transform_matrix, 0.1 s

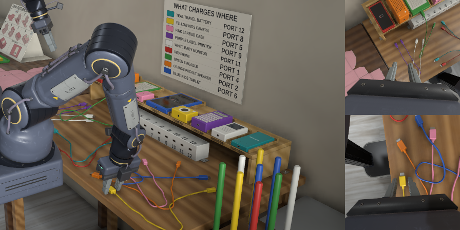R 261 -273 15, 3 38 -93, 100 -7 0, 30. L 450 437 262, 28 -20 -94, -58 -81 0, 30. Base. Camera -403 -1260 696, 62 70 -35, 76 -65 5
right matrix: 0.069 0.997 0.025 0.261 0.923 -0.074 0.377 -0.273 0.378 -0.003 -0.926 0.015; gripper: 0.030
left matrix: 0.764 -0.581 0.282 0.450 -0.546 -0.814 -0.198 0.437 0.344 -0.002 -0.939 0.262; gripper: 0.030
base: 0.000 0.000 0.000

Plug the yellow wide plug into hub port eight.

right matrix: 0.070 0.997 0.026 0.261 0.924 -0.074 0.376 -0.273 0.377 -0.002 -0.926 0.015; gripper: 0.000
left matrix: 0.764 -0.581 0.281 0.450 -0.546 -0.814 -0.199 0.437 0.345 -0.001 -0.939 0.262
